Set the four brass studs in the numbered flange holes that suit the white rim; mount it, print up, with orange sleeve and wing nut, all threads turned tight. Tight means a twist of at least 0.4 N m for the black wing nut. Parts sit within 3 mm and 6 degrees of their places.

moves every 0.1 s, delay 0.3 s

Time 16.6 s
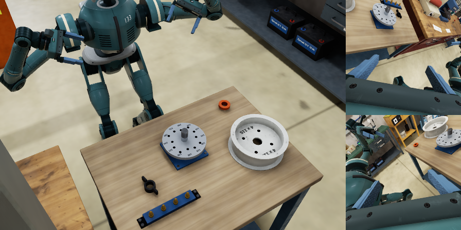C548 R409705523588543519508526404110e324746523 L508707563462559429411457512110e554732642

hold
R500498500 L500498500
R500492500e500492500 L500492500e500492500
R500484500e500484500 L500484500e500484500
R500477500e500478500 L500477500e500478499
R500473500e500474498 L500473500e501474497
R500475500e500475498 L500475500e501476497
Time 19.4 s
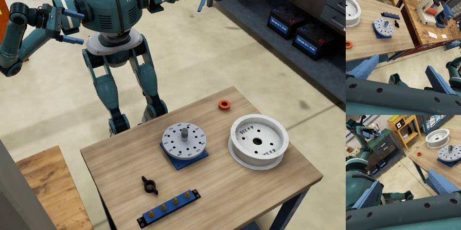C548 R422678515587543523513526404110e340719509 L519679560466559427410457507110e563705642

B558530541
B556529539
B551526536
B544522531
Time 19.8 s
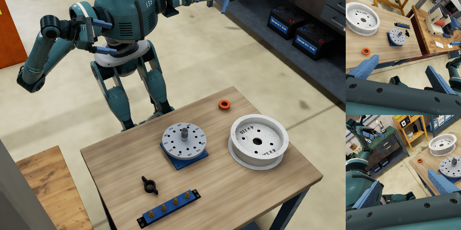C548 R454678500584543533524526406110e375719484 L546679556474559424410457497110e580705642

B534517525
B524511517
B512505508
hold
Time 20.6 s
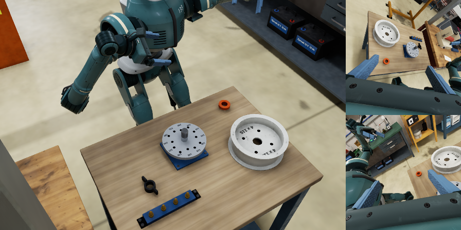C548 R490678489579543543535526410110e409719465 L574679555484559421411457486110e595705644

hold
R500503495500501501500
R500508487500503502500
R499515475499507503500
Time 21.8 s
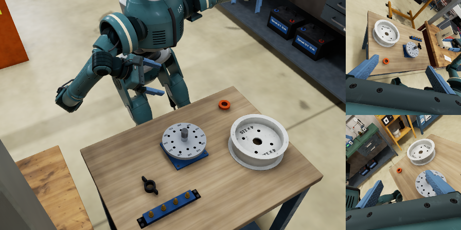C548 R489697457581556518504526404086e402723470 L574679555484559421411457486110e595705644

R497532452499513507500
R497532453499514507500
R497532454498514507500
R497532454498513507500
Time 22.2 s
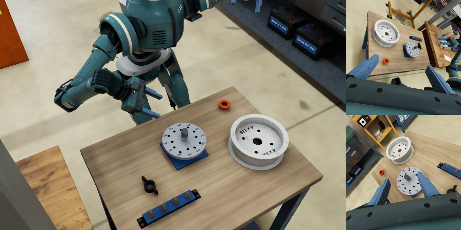C548 R488708439578563504485524404054e401723471 L574679555484559421411457486110e595705644

R497532454498513507500
R497533454498513507500
R497533455498514507500
R497534456498514507500
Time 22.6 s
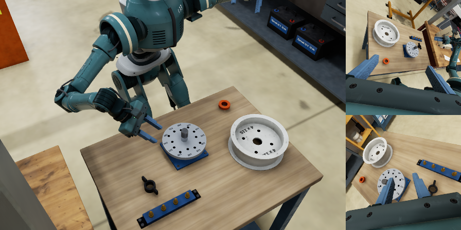C548 R487721420570570489465520408042e403723470 L574679555484559421411457486110e595705644

R497534457498513507500
R497535458498513507500
R497536459498514507500
R497538461497514507500
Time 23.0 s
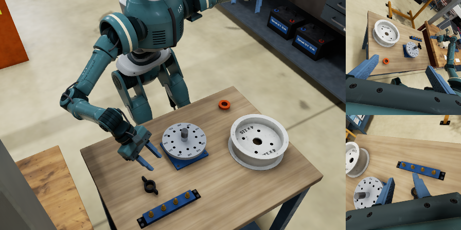C548 R485737399558577473445513418042e409725467 L574679555484559421411457486110e595705644

R497539464497513507500
R497539470498512506500
R498537477498511505500
R499528486499508504500
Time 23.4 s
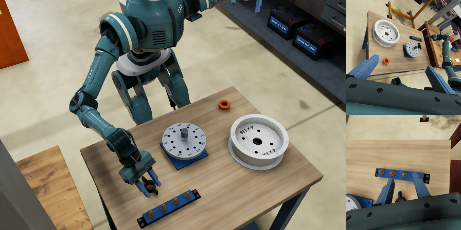C548 R483752384545581463431506428042e418728465 L574679555484559421411457486110e595705644

R500518493499505502500
R500508497499503501500
hold
hold
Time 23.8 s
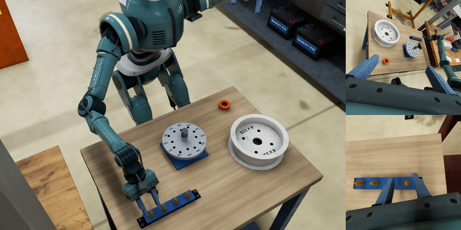C548 R482764377535583456422500437042e424730464 L574679555484559421411457486110e595705644

hold
R499504503500500500486
R497509505e497507504
R497513504
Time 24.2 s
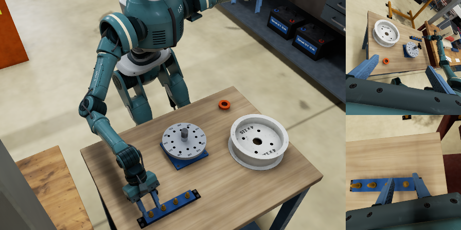C548 R482765377535583456422500438042e424730464 L574679555484559421411457486110e595705644

R499515502
R500514501
R500512501
R499507500
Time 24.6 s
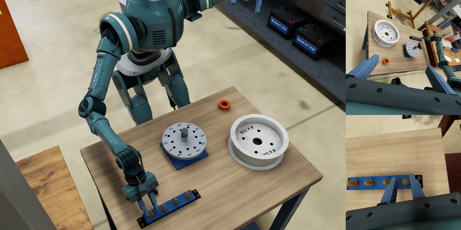C548 R482769379535583456422500438028e423733466 L574679555484559421411457486110e595705644

R500503500
hold
R500500500500500500472
hold
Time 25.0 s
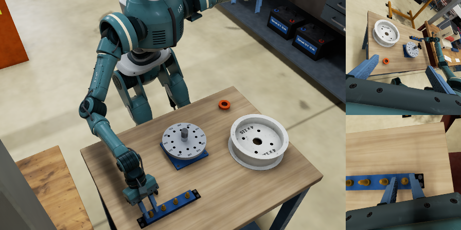C548 R481773379535583456422500438028e423734466 L574679555484559421411457486110e595705644

hold
R500499500
hold
hold
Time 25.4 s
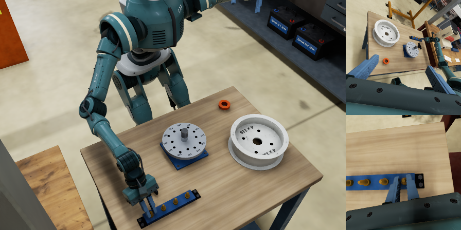C548 R481773379535583456422500438011e423734466 L574679555484559421411457486110e595705644

R500499500
R500494500500499500500
R501487500
R501477503500499500500
R502471508500498500500
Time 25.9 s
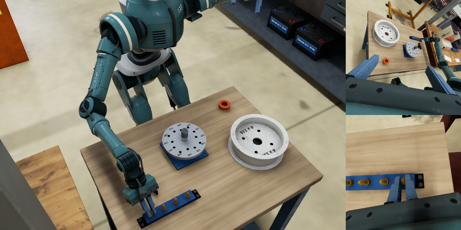C548 R481772379535583456422500438010e423734466 L574679555484559421411457486110e595705644

R505468520500495500500
R508469533500493500500
R511474543501493499500
R512479547501493499500
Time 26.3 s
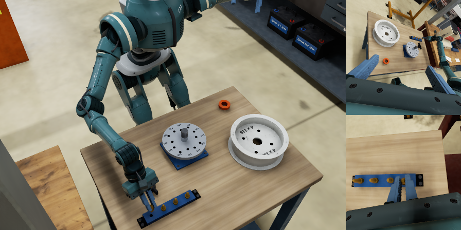C548 R483761383536583457424500435010e419731466 L574679555484559421411457486110e595705644

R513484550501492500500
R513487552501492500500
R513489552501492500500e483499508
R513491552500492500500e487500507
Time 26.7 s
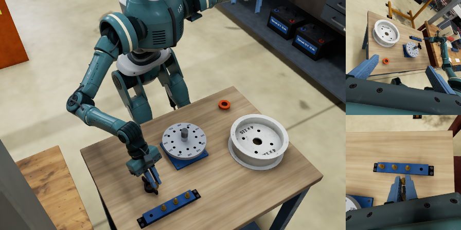C548 R487751402541583461432500427010e410729469 L574679555484559421411457486110e595705644

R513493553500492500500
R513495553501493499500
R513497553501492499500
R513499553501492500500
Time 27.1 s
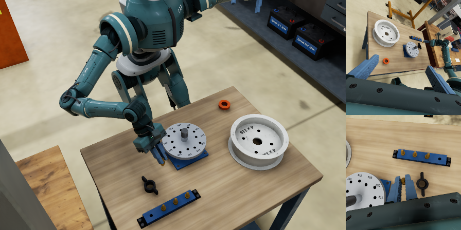C548 R493747426545583466441499419006e404728471 L574679555484559421411457486110e595705644

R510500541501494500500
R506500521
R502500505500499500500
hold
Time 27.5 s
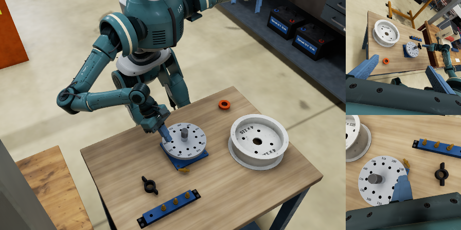C548 R498747445548583471449500414000e402728473 L574679555484559421411457486110e595705644

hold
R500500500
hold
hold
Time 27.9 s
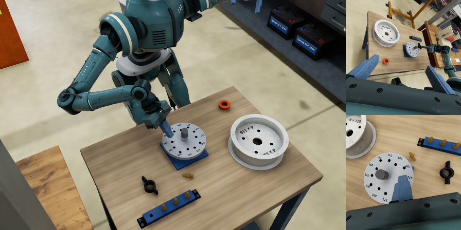C548 R498747445548583471449500414000e403728473 L574679555484559421411457486110e595705644

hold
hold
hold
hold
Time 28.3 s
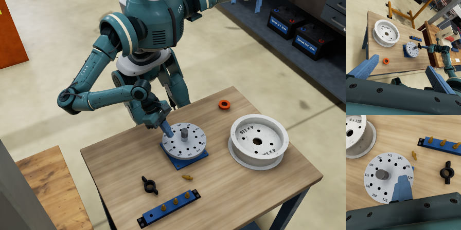C548 R498747445548583471449500414000e403728473 L574679555484559421411457486110e595705644

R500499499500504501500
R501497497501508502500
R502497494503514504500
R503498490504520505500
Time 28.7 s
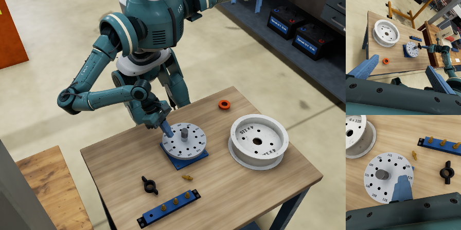C548 R498746445547583470446500416000e403729472 L574679555484559421411457486110e595705644

R504500488505525506500
R505501487506528506538e538504487
R505502488507529506500e532491484
R505503488508529505500e526481484
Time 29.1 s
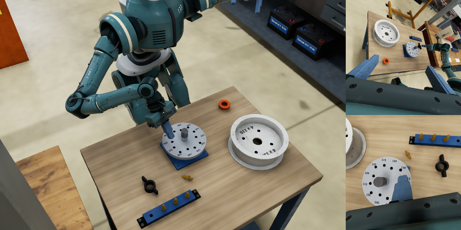C548 R499746441530588464423500436000e414732468 L574679555484559421411457486110e595705644

R504504488508529504500e522480486
R504505489508529503500e521479488
R505505489508529502500e519479489
R506505490508529501500e517477490
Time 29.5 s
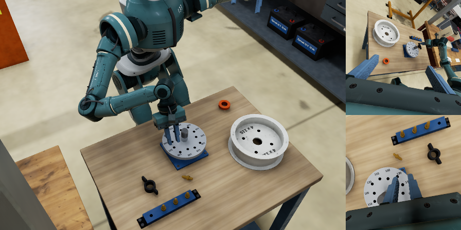C548 R501747436512593466405500468031e427726462 L574679555484559421411457486110e595705645

R505506490509529500500e515480492
R506506491509529499500e514482494
R506507491508528497500e513487496
R507508491508528497500e511491498
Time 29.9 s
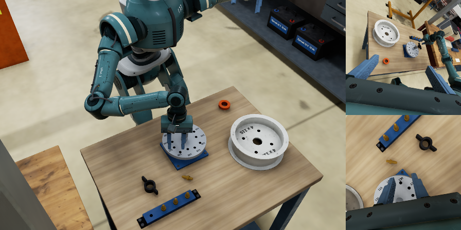C548 R503750432497597476400500509038e434717458 L574679555484559421411457486110e595705645

R507509492508529496500e512497499
R508509492507529495500
R507510493506529494500
R507511493506528494500
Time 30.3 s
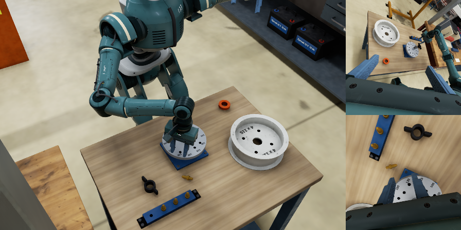C548 R506753428495599491413500549038e440713457 L574679555484559421411457486110e595705645

R507511493506528493500
R508512493505529493500
R507513493504529492500
R507513494503529491500
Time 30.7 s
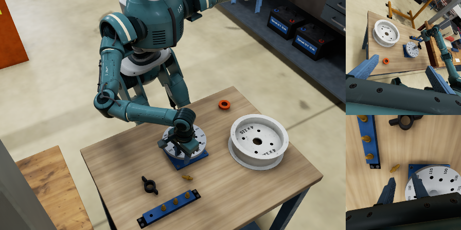C548 R509757425502600502440500580038e442716457 L574679555484559421411457486110e595705645

R506513494502529491500
R506514494501528491500
R505514495500528491500e488516506
R504514496500528491500
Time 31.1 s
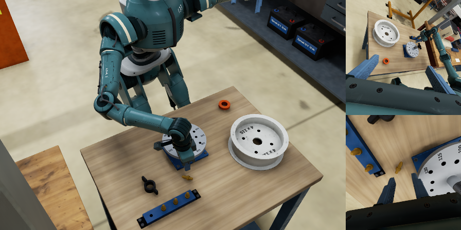C548 R512762422516599503478500598038e440720458 L574679555484559421411457486110e595705645

R503514496499527491500
R503512497498524492500
R506507499498516494500e500527512
R503505499499511496500e512541519
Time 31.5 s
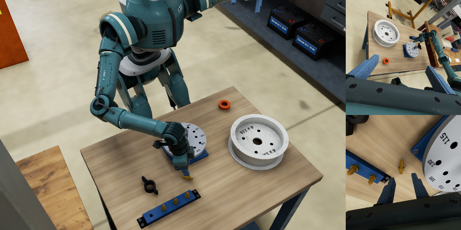C548 R514768420528596495518500598038e435726461 L574679555484559421411457486110e595705645

R498505500500506499500e512532516
hold
R499500500500500500500
hold
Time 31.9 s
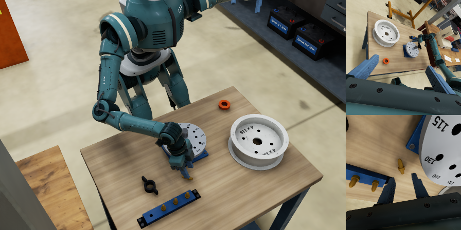C548 R514771420532594487536500593038e437739467 L574679555484559421411457486110e595705645

R500501500500500500488
R501505499500501500500
R501511500
R501518500500501500500
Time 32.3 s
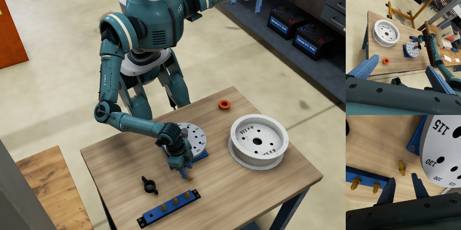C548 R514771420532594488536500593035e437739467 L574679555484559421411457486110e595705645

R500521500500501500500
R500520500
R500515500
R500508500
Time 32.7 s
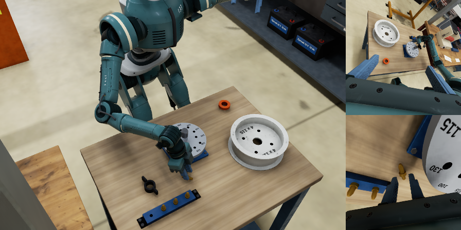C548 R515778419532594487538500593026e437741468 L574679555484559421411457486110e595705645

hold
R500500500500500500474
hold
hold
